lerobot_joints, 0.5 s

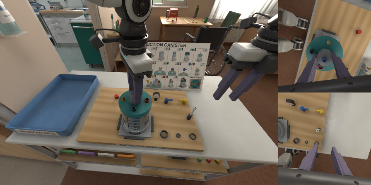R joints 114 59 -92 108 -72 103 -127, 410 -279 245, 0 0 -100, -2 -100 0, 44. L joints 141 6 -131 95 145 -66 171, 417 31 226, 0 1 -100, 91 42 0, 44. Torso joints 334. Base. Head 3 45. Camera 151 4 505, 71 3 -71, 5 -100 0
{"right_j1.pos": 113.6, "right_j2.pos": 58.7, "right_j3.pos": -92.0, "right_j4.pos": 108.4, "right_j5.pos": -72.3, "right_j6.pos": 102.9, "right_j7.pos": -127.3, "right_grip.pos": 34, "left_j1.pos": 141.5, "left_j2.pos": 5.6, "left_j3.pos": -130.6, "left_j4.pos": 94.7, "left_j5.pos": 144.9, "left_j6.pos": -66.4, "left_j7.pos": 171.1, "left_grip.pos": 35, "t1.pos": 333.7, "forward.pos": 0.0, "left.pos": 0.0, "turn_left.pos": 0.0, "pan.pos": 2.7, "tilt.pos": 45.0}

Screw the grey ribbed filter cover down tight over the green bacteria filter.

{"right_j1.pos": 113.5, "right_j2.pos": 58.6, "right_j3.pos": -92.1, "right_j4.pos": 108.1, "right_j5.pos": -72.4, "right_j6.pos": 102.9, "right_j7.pos": -127.4, "right_grip.pos": 34, "left_j1.pos": 137.8, "left_j2.pos": 7.7, "left_j3.pos": -127.4, "left_j4.pos": 95.3, "left_j5.pos": 139.4, "left_j6.pos": -67.2, "left_j7.pos": 157.9, "left_grip.pos": 27, "t1.pos": 333.4, "forward.pos": 0.0, "left.pos": 0.0, "turn_left.pos": 0.0, "pan.pos": 2.5, "tilt.pos": 44.9}
